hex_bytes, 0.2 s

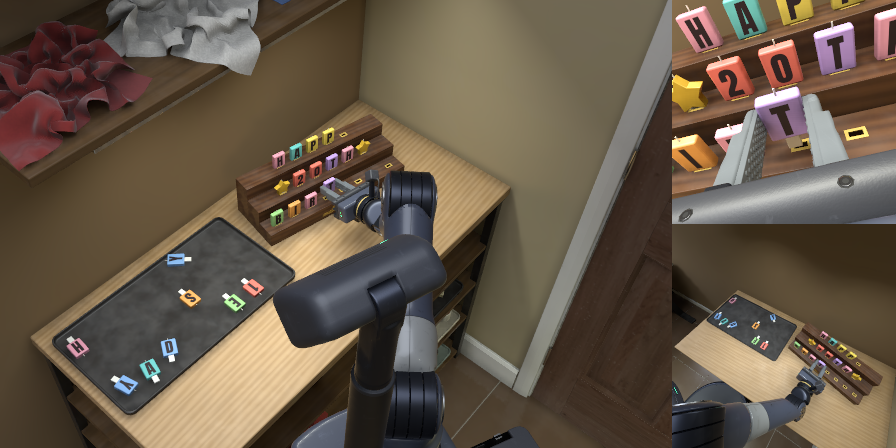R 39 1366 1345, -61 26 75, 77 0 63, 31. Base. Camera 1461, 3 74 67, 100 -4 0

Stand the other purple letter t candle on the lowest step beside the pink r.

7F181C8397AF81B827BF9800800800
